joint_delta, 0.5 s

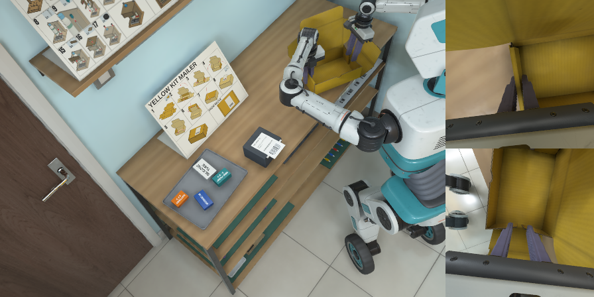R joints 102 8 -107 60 114 -77 -43, 566 -18 77, 1 15 -99, 100 1 1, 33. L joints 91 32 -92 74 91 -87 43, 561 196 34, 1 -1 -100, 1 -100 1, 13. Torso joints 254. Base. Camera -531 778 1400, 56 -6 -83, -34 -93 -15

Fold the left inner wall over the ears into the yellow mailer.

R489494494490497501495502 L487493497485495504492492 B500500500
